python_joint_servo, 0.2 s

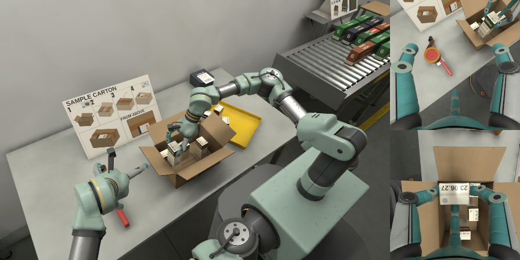R joints 99 15 -97 94 -96 71 -92, 488 88 217, 1 42 -91, 86 -47 -21, 40, tips 0 -37 146, 30 17 146, -11 6 145. L joints 74 91 -46 127 -100 85 -81, 401 357 346, 52 -37 -77, -19 -93 32, 142, tips 0 82 147, 71 -41 147, -71 -41 147. Torso joints 358. Base. Camera -22 440 1015, 51 -44 -74, -60 -80 6
right.servo_j([1.727, 0.255, -1.693, 1.641, -1.682, 1.232, -1.600])
right.gripper.move(0.040)
right.move_thumb(0.000, -0.037, 0.146)
right.move_index(0.030, 0.017, 0.146)
right.move_middle(-0.011, 0.006, 0.145)
left.servo_j([1.291, 1.596, -0.804, 2.223, -1.740, 1.488, -1.407])
left.gripper.move(0.142)
left.move_thumb(0.000, 0.082, 0.147)
left.move_index(0.071, -0.041, 0.147)
left.move_middle(-0.071, -0.041, 0.147)
torso.move(0.358)
base.move(0.000, 0.000, 0.000)

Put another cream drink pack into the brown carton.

right.servo_j([1.622, 0.251, -1.744, 1.640, -1.761, 1.140, -1.564])
right.gripper.move(0.025)
right.move_thumb(0.000, -0.021, 0.141)
right.move_index(0.013, -0.001, 0.138)
right.move_middle(-0.008, 0.003, 0.143)
left.servo_j([1.291, 1.596, -0.804, 2.224, -1.739, 1.487, -1.407])
